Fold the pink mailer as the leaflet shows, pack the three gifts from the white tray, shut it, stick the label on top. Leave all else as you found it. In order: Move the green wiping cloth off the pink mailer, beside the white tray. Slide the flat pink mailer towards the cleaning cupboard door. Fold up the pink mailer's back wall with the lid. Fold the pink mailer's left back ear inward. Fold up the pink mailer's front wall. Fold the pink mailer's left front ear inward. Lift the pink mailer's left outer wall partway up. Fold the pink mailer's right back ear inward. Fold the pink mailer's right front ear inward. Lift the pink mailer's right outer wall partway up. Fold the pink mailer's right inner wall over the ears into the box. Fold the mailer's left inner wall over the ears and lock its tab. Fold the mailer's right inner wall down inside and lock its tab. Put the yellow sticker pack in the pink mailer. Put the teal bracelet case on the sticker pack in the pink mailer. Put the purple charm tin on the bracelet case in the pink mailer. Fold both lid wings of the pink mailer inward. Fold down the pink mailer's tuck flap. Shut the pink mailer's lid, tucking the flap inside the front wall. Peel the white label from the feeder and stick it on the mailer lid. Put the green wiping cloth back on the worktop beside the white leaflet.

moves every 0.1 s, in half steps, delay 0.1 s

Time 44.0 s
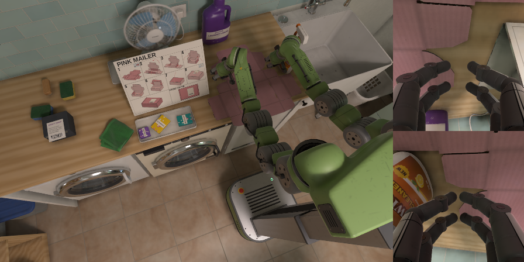C568 R615762462502593536405513471003t519491646i518509647m482509646r482491646e651711371 L539762440476593527408487462024t518520647i518481646m482480647r482520647e572714348

R493500521
R496500511
hold
R501498496
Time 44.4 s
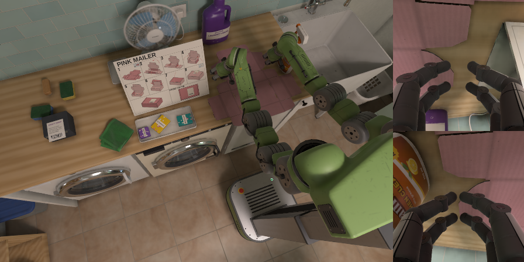C568 R614763467502593537405513471003t519491646i518509647m482509646r482491646e649708376 L539762440475593527408487462024t518520647i518481646m482480647r482520647e572714348

hold
hold
hold
L499500497
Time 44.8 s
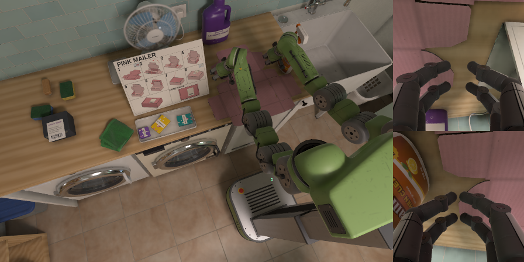C568 R614763467502593537405513471003t519491646i518509647m482509646r482491646e649708376 L539762440475593528408487462024t518520647i518481646m482480647r482520647e572714348

L497500497
R501498496
hold
hold
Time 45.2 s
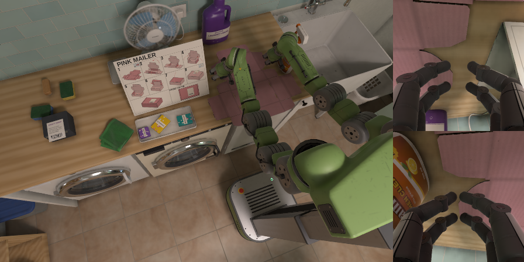C568 R614763467502593537405513471003t519491646i518509647m482509646r482491646e649708375 L539763440475593527408487462024t518520647i518481646m482480647r482520647e571714348

R499516504 L502516505
R499534508 L504534512
R500538506 L504538508
R502530501 L502530501
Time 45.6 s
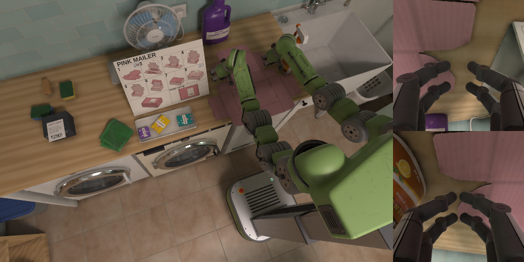C568 R613768468502593537405513471003t519491646i518509647m482509646r482491646e649708377 L539767442476593527408487462024t518520647i518481646m482480647r482520647e571714349

R507518487 L505520487
R510510472500502500500 L509510474498502499500
R515506457494502498500 L515506459492502497500
R518506449489500496500 L518506449488500498500i500497502
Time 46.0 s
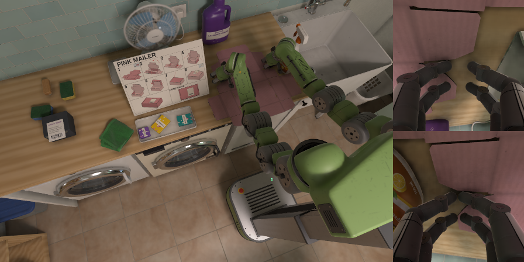C568 R615771465502593536405513472001t519491646i518507645m482509646r482491646e650711375 L540771439476593527408487463022t518520647i518482645m482480647r482520647e572716347

R519506454489500496500i500503501 L519506454490500499500
R516506461 L514506460492500497500i500496502
R513504464496500499500i500504502 L513506464i500495502
R511504468 L509506467
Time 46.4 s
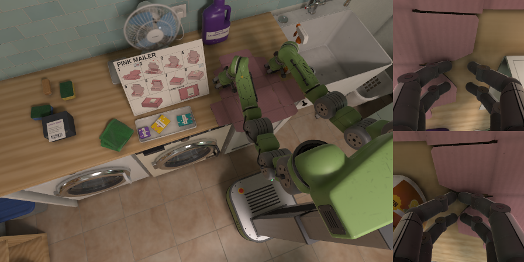C568 R618771457504595531405513471000t519491646i518507645m482509646r482491646e652714369 L544771430478595521408487463021t518520647i518483646m482480647r482520647e574719342

R507504479i500505503 L506506477i500494502
R504504489i500506503 Li500493502
hold
Ri500506503 Li500493503
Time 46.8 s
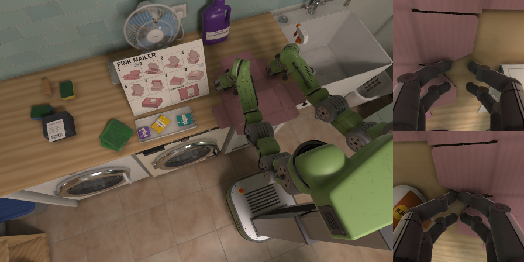C568 R619771453504595531405513471001t519491646i518507646m482509646r482491646e653716366 L545771427478595521408487463022t518520647i518482646m482480647r482520647e574721339

R501502498t500497500i500510503m500503500r500497500 L501502496t500503500i500490503m500497500r500503500
R499486497t500491500i500517502m500509500r500491500 L501486496t500508500i500483502m500491500r500509500
R498470495t500486500i500525501m500514500r500486500 L501472496503500499500t500508500i500480502m500491500r500509500
R495462477501498504500t500483500i500523499m500517500r500483500e497490501 L501466498508498494500t500506500i500489500e495504496
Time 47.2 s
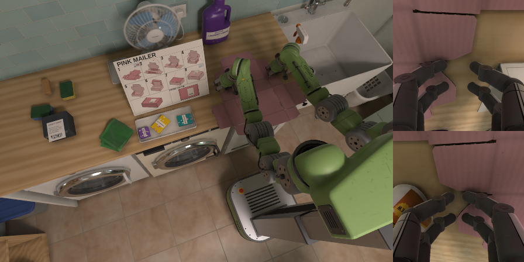C568 R619769453504595530405513471017t519485646i518518648m482514646r482486646e653715366 L545769427478595521408487464038t518525647i518472648m482475647r482525647e574721339

R493466453502498507500t500483500m500518500r500482500 L499472496514496486500i500501499
R490474426503496510500t500483500i500512499m500519500r500481500e519530445 L501482496520494479500i500506499e492502493
R486482408502496513500t500483500i500513500m500519500r500481500e523536434 L501488496524492474500
R484488401502496513500t500482500i500516500m500519500r500481500e515516463 L501490496525492473500e485522471
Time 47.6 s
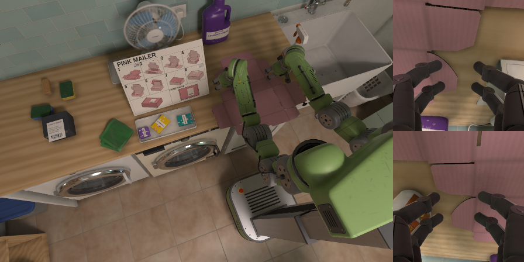C568 R617763442498595532405508469059t519463647i518538646m482536647r482464647e656718359 L545764428488594531409502459044t518529647i518469647m482471647r482529647e573722336

R486490402500496511500t500484500i500515500m500517500r500483500e529522430 L501492498525494473500e489516488
R488496400502498511500i500510500 L502494501523494470500e485516471
R495500401504498508500 L502494501523494470500
R501506401502498505500 L503494499521494469500
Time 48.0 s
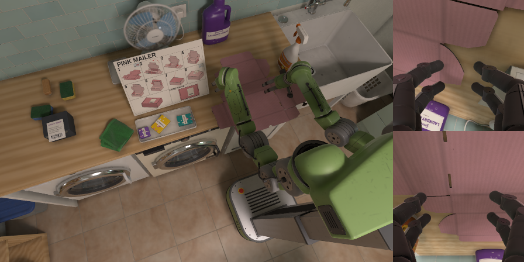C568 R613761421489594534406501467093t519445647i518554647m482554647r482446647e663724342 L546763428506588547414529458043t518529647i518470647m482471647r482529647e570726329

R504510399501500503500 L503492499520494469500
R506512400502500501500 L501494498520494469500
R506512400504500501500 L500494500520496467500
R504512404 L502496501518496466500
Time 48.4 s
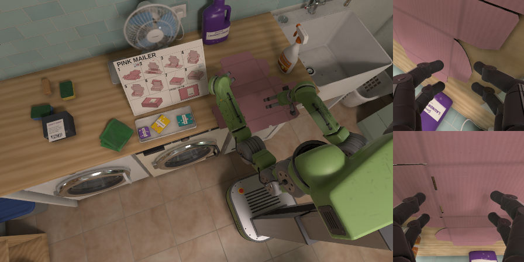C568 R614763399487592536406500466094t519445647i518555647m482555647r482445647e673727326 L546761428524576560426554460043t518529647i518470647m482471647r482529647e567729324

R506512411502500501500 L503496499518498468500
R506510430502500501500 L503496499516498467500
R504506453 L502498501513498469500
R502502475 L499504504511500476500
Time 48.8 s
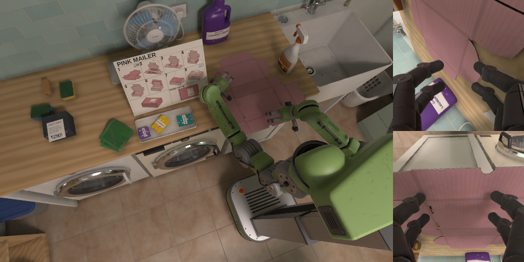C568 R615765383487591538406500467094t519445647i518555647m482555647r482445647e684727316 L547760429540560569444576467043t518529647i518470647m482471647r482529647e564731321

R501502492500500500500 L495512507508500484500
L495520509505500491500
R501500498 L495526509
L497516503
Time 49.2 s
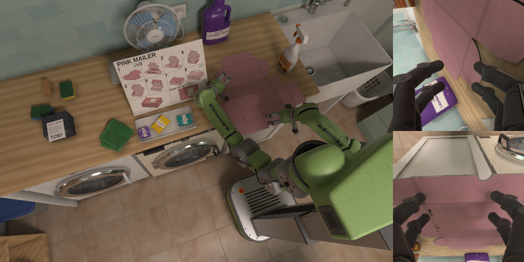C568 R615765381487591538406500467094t519445647i518555647m482555647r482445647e686727315 L546763431546552572452583471043t518529647i518470647m482471647r482529647e562731322

L500502500
hold
hold
R501518503 L502500501
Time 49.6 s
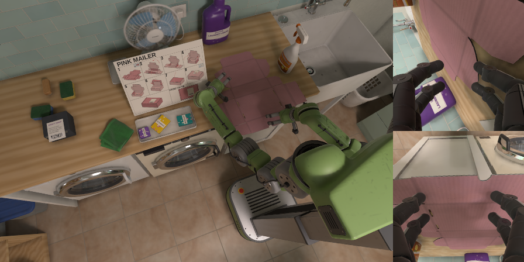C568 R615765381487591538406500467094t519445647i518555647m482555647r482445647e686727315 L546764431546552572452583471043t518529647i518470647m482471647r482529647e561731322

R501534504
R499534504 L501502503
R502528501
R503526497
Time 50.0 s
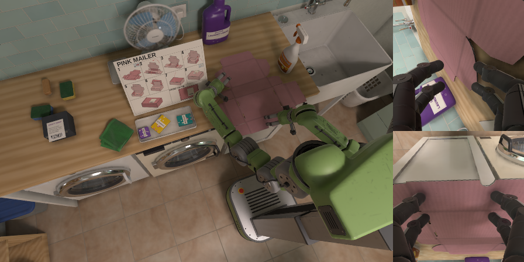C568 R615772382487591538406500467094t519445647i518555647m482555647r482445647e686728315 L546765432546552572452583471043t518529647i518470647m482471647r482529647e561731323

R503524497 L504496501
R501514498 L512496513
L525496526
Ri500501500 L532498535
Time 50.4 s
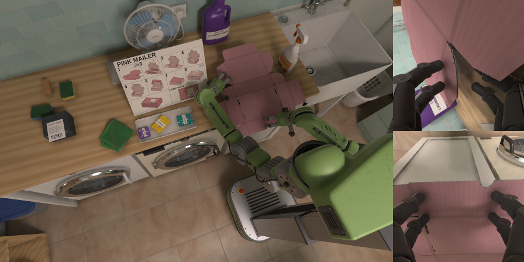C568 R615776381487591538406500467095t519444647i518555647m482555647r482445647e687729315 L548765434546552572452583471043t518529647i518470647m482471647r482529647e561730324

R503496499 L534500537
R503482499 L530500536
R499464502 L525498532
R496452511504500501500 L515498518
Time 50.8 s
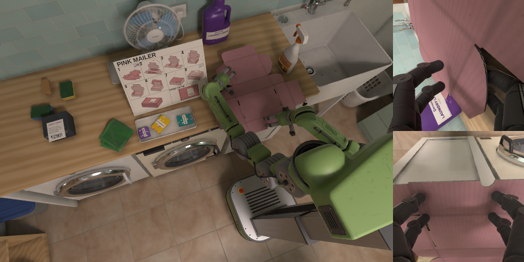C568 R615773381486591538406500467095t519445647i518556647m482555647r482445647e687729315 L554765443546552572452583471043t518529647i518470647m482471647r482529647e562729329

R491448525508500503500
R481464553511500504500
R472482579515500505500i500499500
R467494594517500506500
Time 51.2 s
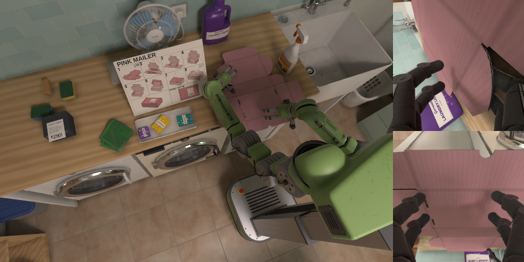C568 R612764390484589544406500467095t519444647i518556647m482555647r482445647e682728317 L555765444546552572452583471043t518529647i518470647m482471647r482529647e563728330

R466498596517500506500
R471500587515500505500
R477504572513500505500
R485516541509500503500
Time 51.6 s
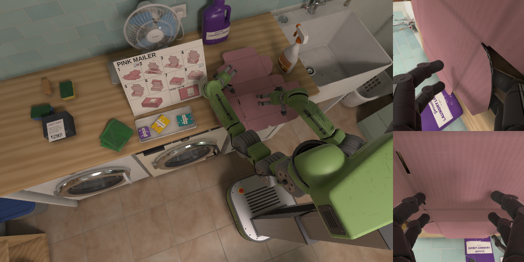C568 R604764411481583553406500467095t519444647i518555647m482555647r482445647e672730326 L555765444546552572452583471043t518529647i518470647m482471647r482529647e563728330

R495524513
R500524500 Lr500499499
R501516498
R503512499 L503498499
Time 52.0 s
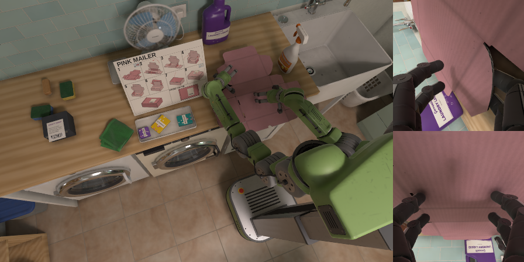C568 R603768415480581555406500467094t519444647i518555647m482555647r482445647e670732328 L555765444546552572452583471043t518530647i518470647m482471647r482529646e563728330

Ri500501500
Lr500501501
Lt500498500
hold
R503512497
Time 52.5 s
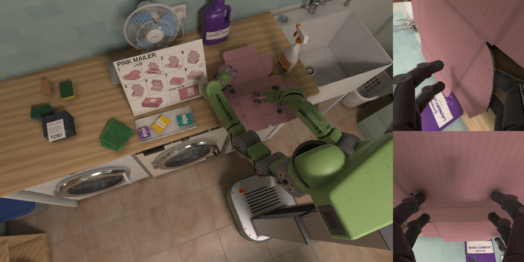C568 R603769415480581555406500467094t519445647i518555646m482555647r482445647e671732328 L555765444546552572452583471044t518530647i518470647m482471647r482529647e563728330

R503518497i500501500 L501496498i500502500m500501500r500498500
R503520497 L501488496506504502500t500495498i500508498m500507498r500493498
R503524497 L500478494514510503500t500491498i500512497m500512497r500488497
L501470492520516505500t500498500i500499500m500499500r500501500
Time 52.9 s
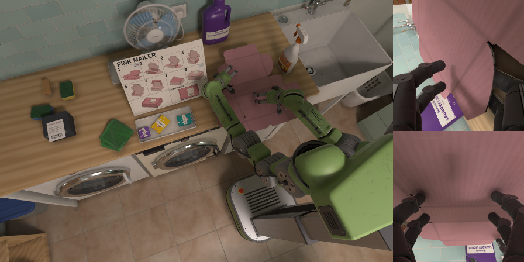C568 R603769415480580556406499467095t518444646i518555646m482555647r482445647e671732328 L556764443547550573451583475038t518529646i518475646m482475646r482525646e563728330

L501462490525520509500
Ri500502501 L503458484528518512500
L507460475528516512500
L511458470529512514500
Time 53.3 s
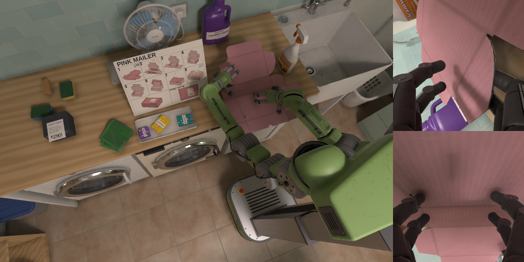C568 R603769415480581556406499467095t518444646i518555646m482555647r482445647e671732328 L556756440553539575443582498041t518530647i518473647m482472646r482527646e562730328

Rt501501501i500503501 L514458467530510517500
L515462463530510517500t501497500
L514466460529510519500
L515472457529508519500t500496499
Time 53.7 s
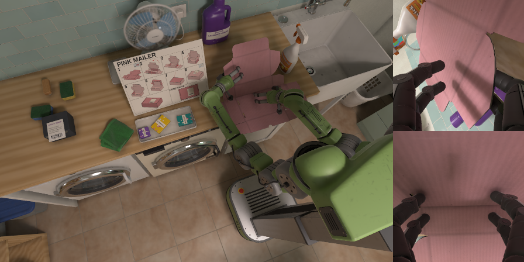C568 R603769415480581556406499467094t518444647i518555647m482555647r482445647e671732328 L559747433555528579434572520042t519530647i518472647m482472646r482528646e565734320

Ri500504500 L518474455529508519500
L519478454528508518500
Rt501501501 L519482454527508520500
L519488452529506521500
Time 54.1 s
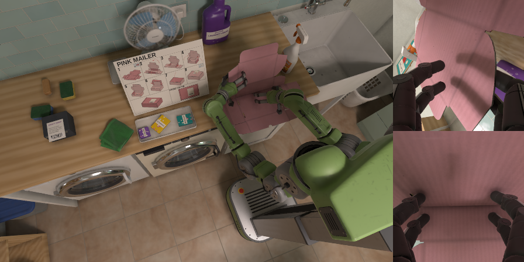C568 R603769415480581556406499467094t518444647i518555647m482555647r482445647e671732328 L563741423556519581426555538040t518528647i518472647m482472646r482528646e570739310

Ri500504500 L520490450529506519500
L520496450529506521500
R503526499t502501500 L520500450529504521500
L521506448529504521500
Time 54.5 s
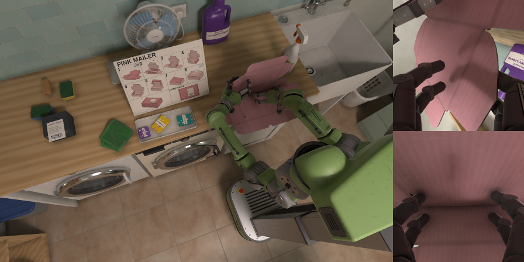C568 R603769415480581556406499467094t518444647i518555647m482555647r482445647e670732328 L567739412557510582421533552040t518528646i518472647m482472646r482528646e575742301

Ri500505500 L519510447529504521500
L518514449527502520500
L520518450525502519500
L517516459520502516500
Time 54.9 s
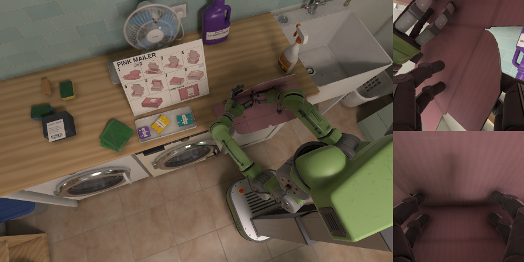C568 R603769415480580556406500467094t519444647i518555647m482555647r482445647e670732328 L571741400558502582418508557040t518528646i518472647m482472646r482528646e582745291

L509512474514500509500
L500502500500500500500t500498500
Rt502501500i500505500 L491494525486500491500
L484486545478500484500
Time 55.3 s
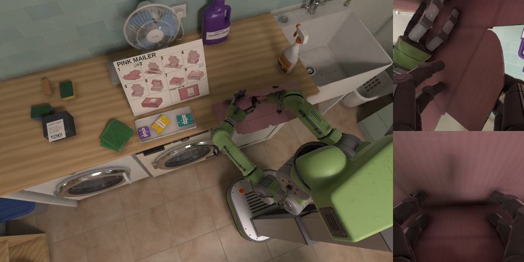C568 R603769415480580556406499467094t518444647i518555647m482555647r482445647e670732328 L572742397558499581419501558040t518528647i518472647m482472646r482528646e586745287

L480484557471498479500
L479490558470498477500
Ri500506500 L480498557470496477500
L481502555467494478500t500501500
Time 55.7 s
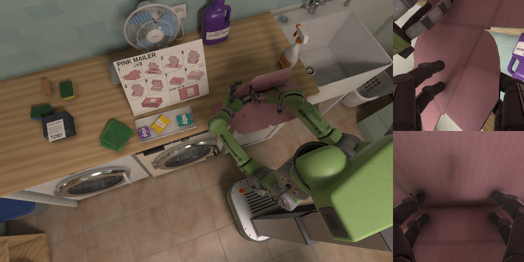C568 R603769415480580556406499466095t518445646i518555647m482555647r482445647e670732328 L568740408558506581420525555038t518526646i518472647m482472646r482528646e579744295

L479506554467494478500
L479512552469494479500
L482516551469494479500
L481520548467492478500
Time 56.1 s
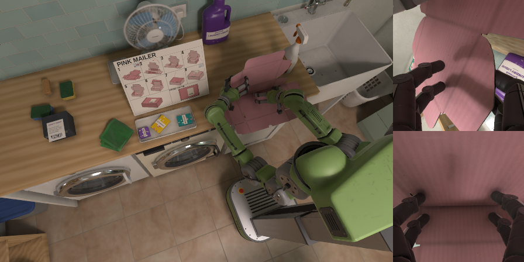C568 R603769415480580556406499466095t519445646i518555647m482555647r482445647e670732328 L564742419557516581425549544039t518527647i518472647m482472646r482528646e573741305

L478522545467492478500
L472526537469492480500t500501500
L462532529468490482500
L446534515470490483500
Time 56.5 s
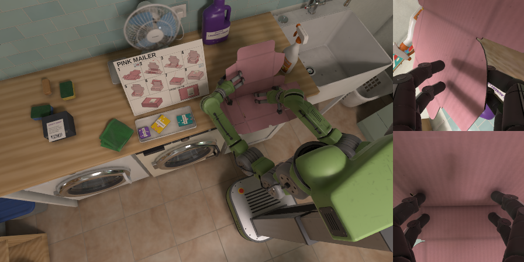C568 R603769415480580556406499466095t519445646i518555647m482555647r482445647e670732328 L559747428556526579432569526040t518528647i518472647m482472646r482528646e567737314

L432536499473492486500t500497500i500503500m500502500r500498500
L431538478480496497500t500496499i500505499m500505499r500495499
L440538460486500510500t500487496i500520494m500519494r500481494
L465536454492504523500t500499500i500501500m500501500r500499500
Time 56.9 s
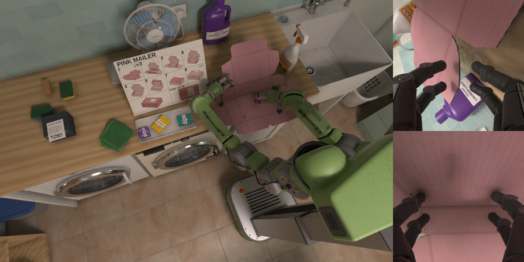C568 R603769415480581556406499466095t519445646i518555647m482555647r482445647e671732328 L545756426555536576436576510033t518525646i518476646m482475646r482525646e560733319

Rt501501501 L491532459495510532500t500491498i500512496m500511497r500489497
Rt501501501 L501530462496512535500t500505502i500491503m500492503r500508503
L502530465495512532500i500493502
L502524471495510526500
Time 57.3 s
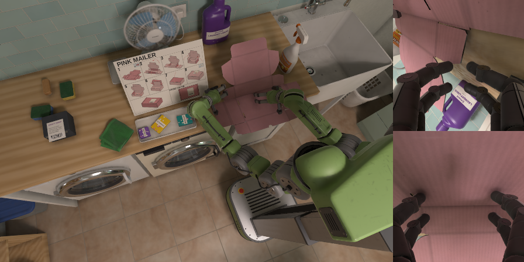C568 R603769415480581556406499466095t519445647i518555647m482555647r482445647e670732328 L542763416550550571421560512023t518520645i518482645m482481645r482519645e561735315

L502516482496508518500m500497501
Ri500507499 L501510492
L501504498499502504500
hold
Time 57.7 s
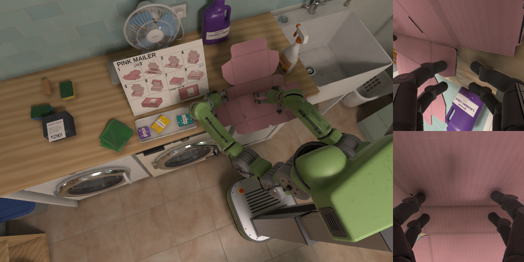C568 R603769415480580556406500467095t518445647i518555647m482555647r482445647e670732328 L542766412547557567416552515033t518524646i518476646m482476647r482524646e563736313

hold
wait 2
L501502504
Rt501500500 L500504506
hold
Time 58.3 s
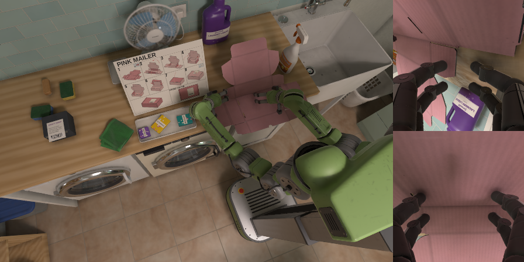C568 R603769415480580556406500467095t518445647i518555646m482555647r482445647e670732328 L542766413547558567415551515033t518524646i518476646m482476647r482524646e563736313

hold
Ri500507500
L502500501
L517500506504500501500
L535502515508502503500
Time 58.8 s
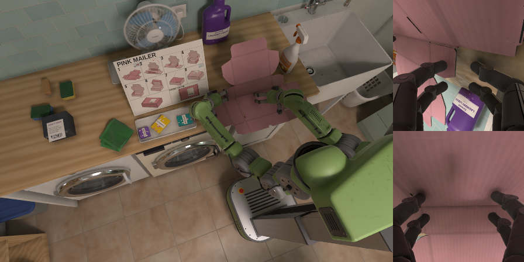C568 R603769415480581556406500467095t518445646i518555646m482555647r482445647e670732328 L542767413547557567415551515033t518524646i518476646m482476647r482524646e563736313

L546504519509504503500
L549500517509502503500
L545484499507500505500
L537468479502498505500
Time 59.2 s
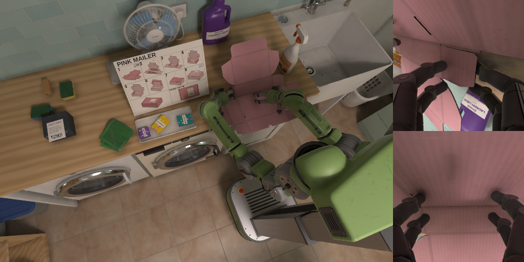C568 R603769415480581556406499467095t518445646i518555646m482555647r482445647e670732328 L552766416546554570414548520033t518525646i518476646m482476647r482524646e568738311

L540460472501494504500
L547460474498492506500
Rt501500501 L556468486497494508500r500499500
L560478498497494508500
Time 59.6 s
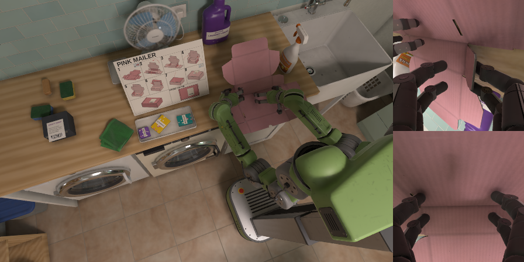C568 R603769415480581556406499467095t518445646i518555646m482555647r482445647e670732328 L561758410540557572411543516034t518526647i518476646m482476647r482525647e575740303

L550488507498494506500t500498500
L540498512499494504500r500498500
L533502514499496504500
L528502512499498504500t500501500i500497500m500498500r500501500
